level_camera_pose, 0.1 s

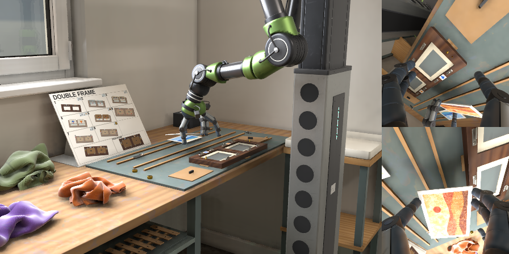R 16 421 1875, 2 96 -28, 69 -21 -69, 95, tips 0 -56 145, 12 57 146, -12 57 146. L 39 392 1684, 25 95 16, -96 26 -4, 114, tips 0 66 145, 12 -65 146, -12 -65 146. Base. Camera 508, 0 21 98, 100 0 0
R504605719502596472569479431095t500500500i500500500m500500500 L510598671525595516404526496114t500500500i500500500m500500500 B500500500

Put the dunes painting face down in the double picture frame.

R509598721496580440551450430081t500510501i500490501m500491501 L509592686550576541420559487114m500501500
